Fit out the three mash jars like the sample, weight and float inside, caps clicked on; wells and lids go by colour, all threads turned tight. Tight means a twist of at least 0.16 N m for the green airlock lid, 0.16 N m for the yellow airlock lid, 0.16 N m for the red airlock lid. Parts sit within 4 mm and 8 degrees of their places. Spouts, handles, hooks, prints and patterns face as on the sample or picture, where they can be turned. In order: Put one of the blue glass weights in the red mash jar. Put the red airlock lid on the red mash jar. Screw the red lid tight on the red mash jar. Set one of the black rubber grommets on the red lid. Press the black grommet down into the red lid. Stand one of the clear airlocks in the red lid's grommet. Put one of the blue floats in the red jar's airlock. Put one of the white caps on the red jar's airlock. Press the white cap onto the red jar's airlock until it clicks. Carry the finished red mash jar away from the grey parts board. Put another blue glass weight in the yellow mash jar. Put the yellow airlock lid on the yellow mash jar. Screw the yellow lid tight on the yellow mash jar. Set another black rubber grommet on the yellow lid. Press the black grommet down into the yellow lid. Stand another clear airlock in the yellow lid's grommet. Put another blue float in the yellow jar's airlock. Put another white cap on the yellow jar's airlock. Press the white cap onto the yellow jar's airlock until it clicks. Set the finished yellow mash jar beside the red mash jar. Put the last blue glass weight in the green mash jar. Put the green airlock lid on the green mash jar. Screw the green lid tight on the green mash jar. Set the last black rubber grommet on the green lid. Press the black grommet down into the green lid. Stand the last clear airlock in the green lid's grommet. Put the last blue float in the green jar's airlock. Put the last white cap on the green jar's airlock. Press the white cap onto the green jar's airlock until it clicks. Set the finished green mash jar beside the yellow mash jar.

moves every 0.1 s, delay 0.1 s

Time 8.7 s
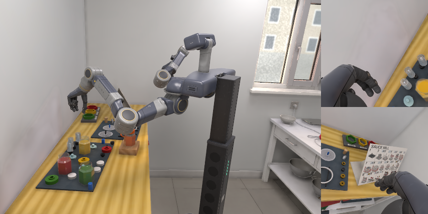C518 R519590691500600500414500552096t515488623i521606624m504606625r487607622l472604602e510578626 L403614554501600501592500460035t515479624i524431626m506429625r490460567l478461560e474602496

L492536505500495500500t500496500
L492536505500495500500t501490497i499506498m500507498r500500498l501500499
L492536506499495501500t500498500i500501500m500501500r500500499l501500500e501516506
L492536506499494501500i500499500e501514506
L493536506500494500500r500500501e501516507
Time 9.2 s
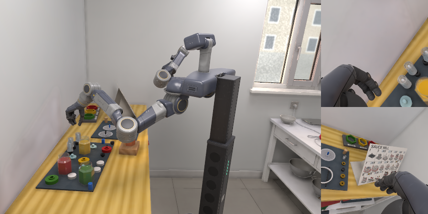C518 R519590691500600500414500552096t515488623i521606624m504606625r487607622l472604602e510578626 L397634557500600500595500469019t516469623i523436625m506435624r490460565l479461559e474613499

L493537506500495500500e501517508
L492536505500495501500e501516509
L492535505500495501500e500516511
L492536505500495500500e499515512
L492536506500495500500e499514512
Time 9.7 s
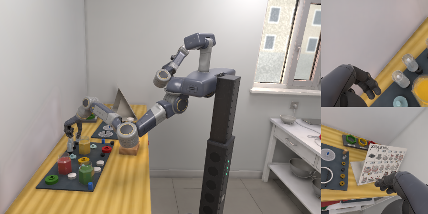C518 R519590691500600500414500552096t515488623i521606624m504606625r487607622l472604602e510578626 L392654560500600500598500479025t515473625i523434625m507433625r490460566l479461560e475622503

L492535506500495501500e499513513
L493530505500495501500e499511512
L495525504500496501500e499510511
L497518503500497501500e499507508
L498512502500498500500
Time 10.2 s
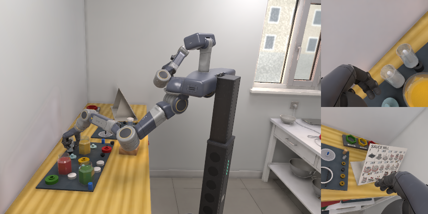C518 R519590691500600500414500552096t515488623i521606624m504606625r487607622l472604602e510578626 L388671562500600500599500487025t515473625i523434625m507433625r490460566l479461560e475628509

L500505501500499500500
hold
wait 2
L501499500
L501500500
L502505499
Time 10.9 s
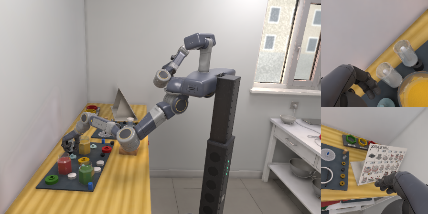C518 R519590691500600500414500552096t515488623i521606624m504606625r487607622l472604602e510578626 L387676563500600500599500490025t515473625i523434625m507433625r490460566l479461560e475629511

L503510498
L503512498
L502511499
L502506500
hold
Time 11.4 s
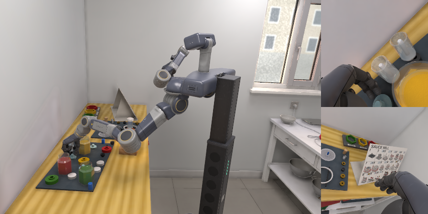C518 R519590691500600500414500552096t515488623i521606624m504606625r487607622l472604602e510578626 L387681562500600500599500490025t515473625i523434625m507433625r490460566l479461560e476632511

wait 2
L501499500
Lt500495500i500503500m500505500
Lt500494500i500504500
Lt500494500i500504500m500506500
Lt500495500i500504500m500506500
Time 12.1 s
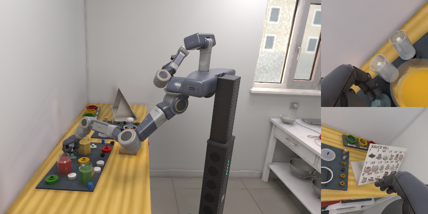C518 R519590691500600500414500552096t515488623i521606624m504606625r487607622l472604602e510578626 L387682562500600500599500490016t515468625i523437625m507438625r490460566l479461560e476632511

Lt500495500i500504500m500506500
Lt500500499i500504500m500501499
Lt500500499i500504500
Li500504500
Li500505500
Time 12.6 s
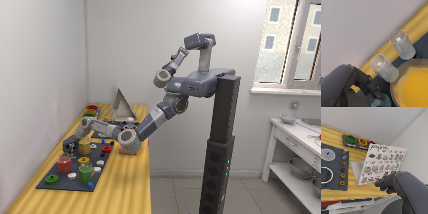C518 R519590691500600500414500552096t515488623i521606624m504606625r487607622l472604602e510578626 L387682562500600500599500490012t515468624i524443625m507440625r490460566l479461560e476632511

Lt500496499i500501499m500502499
Lt501491498i499502499m499504499r500499498l500500498
Lt501488496i499502498m499505498r500500497
L501497500t501488496i499505498r500500497l500500497
L501490498500501500500m500505498r500500497
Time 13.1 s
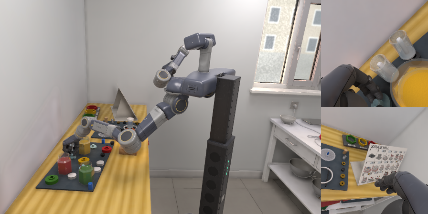C518 R519590691500600500414500552096t515488623i521606624m504606625r487607622l472604602e510578626 L387682562500600500599500490008t515465624i524443625m506441625r490460564l479461558e476632511

L502482494500502500500t501490497m500506497r500500497l501500498
L503472484500505500500r500500497l501499498e501488485
L503466475500508500500r500500497l501499498e504484479
L503461471500510500500r500500497l500500498
L503460469500511500500m500506498l500500498
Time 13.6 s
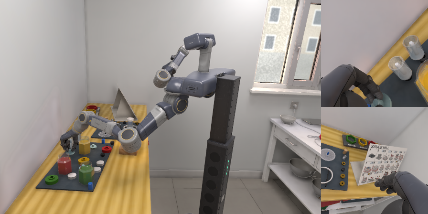C518 R519590691500600500414500552096t515488623i521606624m504606625r487607622l472604602e510578626 L388669554500600500598500481008t515465624i524444625m506441625r491460560l479460554e477628505

L503460468500511500500r499499498l500500498
L504464466500511500500l500499498
L504479463500510500500t501488496i498506498m500507497r500499499
L503495461500509500500t501486495i498507497m499508496r500499499l500499499e510495487
L503503468500507500500t501485495r500499499
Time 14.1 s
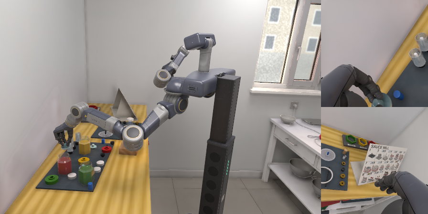C518 R519590691500600500414500552096t515488623i521606624m504606625r487607622l472604602e510578626 L389653535500600500592500462008t515465624i523444625m507441625r490459557l479459552e482621495

L503503479500504500500t501488496i499506498m500507497
L502501490500502500500t501491498i499505499m500506498r500499499
hold
Lt501490497r500499499
L502499501
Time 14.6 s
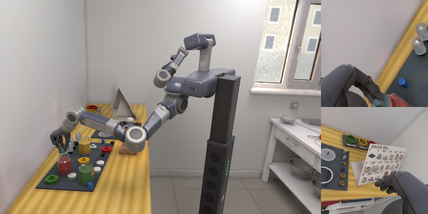C518 R519590691500600500414500552096t515488623i521606624m504606625r487607622l472604602e510578626 L390654527500600501590501456008t515465624i523444625m506441625r490458556l478458551e485621492

L502500500
L504504500500500502500
L506508500501500504500
L505511501502500504500
L503511501501500502500
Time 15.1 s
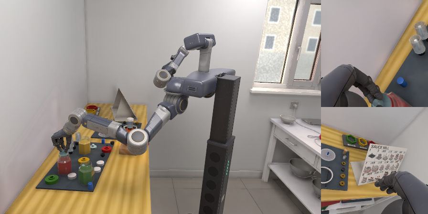C518 R519590691500600500414500551096t515488623i521606624m504606625r487607622l472604602e510578626 L391657527496600501590504457008t515465624i523444625m506441625r490457556l478458551e487623492

L501511501
L501511500
hold
L502501500
hold
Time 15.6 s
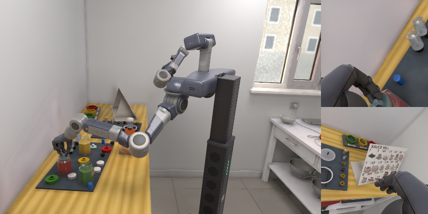C518 R518590691500600500414500552096t515488623i521606624m504606625r487607622l472604602e510578626 L391662528495600502590505456008t515465624i523444625m506441625r490457556l478458551e489627493

hold
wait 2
L502498501
L502497501
hold
L502498501
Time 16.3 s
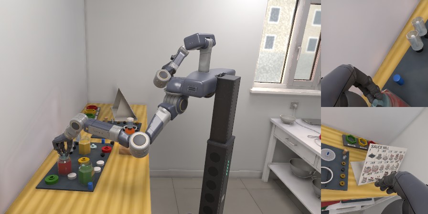C518 R519590691500600500414500552096t515488623i521606624m504606625r487607622l472604602e510578626 L391662528495600502590505456008t515465624i523444625m506441625r490457556l478458551e489627493

hold
hold
Lt500495499i500502499m500503499
Lt500501500i500501500m500501500
Lt500501500i500498500m500499500
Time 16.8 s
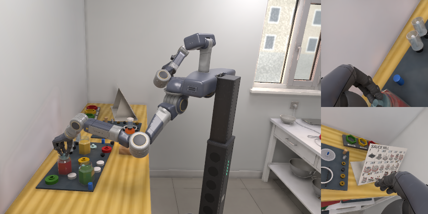C518 R519590691500600500414500552096t515488623i521606624m504606625r487607622l472604602e510578626 L391662528495600502590505456009t515466624i523444625m506441625r490457556l478458551e489627493

Lt500502500i500498500m500498500
hold
hold
L502498500
hold
L501497500
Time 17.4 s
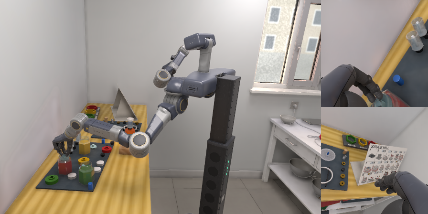C518 R519590691500600500414500552096t515488623i521606624m504606625r487607622l472604602e510578626 L391662528495600502590505456012t514467624i523442625m506439626r490457556l478458551e489627493

L501497500
L501494501500500499500t501500500i500497500r500501502l500501501
L501490501499500498500r500502506l500502504
L501487501498500498500r500501504l500501503
L501488501498500497500i500499500r500501502l501501505
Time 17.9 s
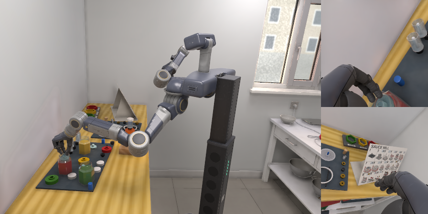C518 R519590691500600500414500552096t515488623i521606624m504606625r487607622l472604602e510578626 L391660528497600501590503456014t515468624i523440625m506439626r490459558l478460553e488625493

L502491500r500502503e494489499
L501495500l501501504
Lr500500502l500500502
L502499500r500500502l500500502
Ll500500501
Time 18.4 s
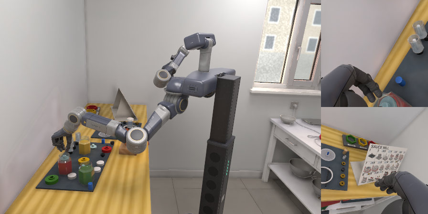C518 R519590691500600500414500551096t515488623i521606624m504606625r487607622l472604602e510578626 L391656528500600500590500456014t515468624i524439625m506439626r490460563l479461559e486622492

L504499504500501500500t500508500i500491500m501491500r500500502
L508499511500502500500t500517500i500483500m501483500
L514500520500504500500t500523500i500477500m500477500
L520501528500507500500t500519500i500482500m500482500r500499501
L524503535500508500500e504507501
